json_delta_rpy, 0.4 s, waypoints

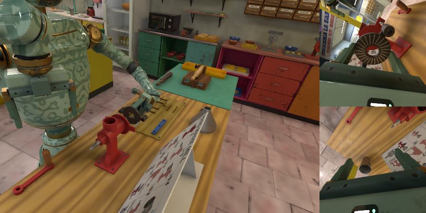R 410 -287 340, 0 0 -100, 50 87 0, 110. L 431 77 151, 0 -100 -4, -24 4 -97, 87. Base. Camera 799 -523 622, -32 80 -51, 90 43 10

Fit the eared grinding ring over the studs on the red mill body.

{"right": {"position": {"x": -0.5, "y": 0.1, "z": 0.0}, "rotation": {"roll": -0.4, "pitch": -0.2, "yaw": 0.3}}, "left": {"position": {"x": -0.1, "y": -11.2, "z": 1.5}, "rotation": {"roll": -2.3, "pitch": 0.9, "yaw": 0.1}, "grip": 0.70}, "base": {"forward": 0.2, "left": -0.1, "turn_left": 0.0}}
